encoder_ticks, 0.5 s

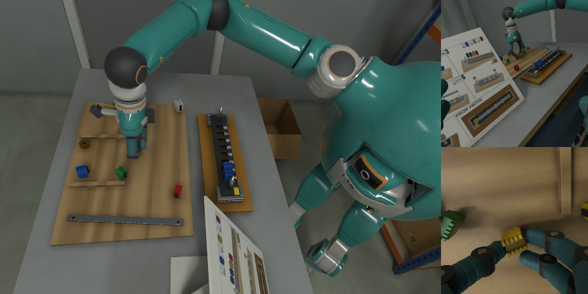R joints 89 96 -60 91 -80 88 -28, 502 -465 889, 0 0 -100, -69 -72 0, 14, tips 0 -16 144, 12 19 146, -12 12 145. L joints 47 50 22 123 -63 77 -132, 419 159 1069, 15 -97 -20, -96 -9 -28, 126, tips 0 75 145, 12 -74 147, -12 -74 147. Torso joints 380. Base. Camera 716 -93 1439, -53 -34 -78, -68 72 15
3055,3144,1364,3085,1133,3051,1733,14,0,-16,144,12,19,146,-12,12,145,2583,2617,2303,3453,1327,2927,543,126,0,75,145,12,-74,147,-12,-74,147,380,0,0,2048

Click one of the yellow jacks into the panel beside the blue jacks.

3060,3145,1367,3084,1135,3059,1733,0,0,-1,138,12,3,141,-12,2,142,2583,2617,2304,3453,1327,2927,543,126,0,75,145,12,-74,147,-12,-74,147,380,0,0,2048
